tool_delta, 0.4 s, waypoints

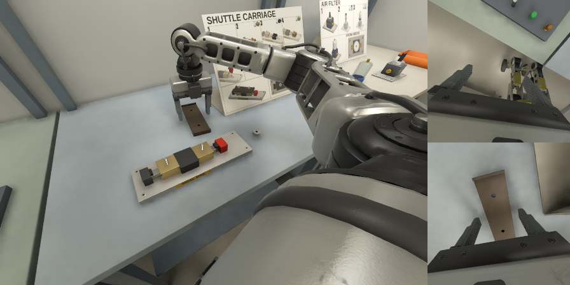R -64 315 452, 0 100 0, 93 0 36, 82. L -398 187 -145, -1 100 0, 72 1 70, 110. Base. Head -44 45. Camera 342, 0 71 71, 100 0 0

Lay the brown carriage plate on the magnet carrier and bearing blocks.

R500500513500500501500 L500500500499500500500 B500500500 E501500
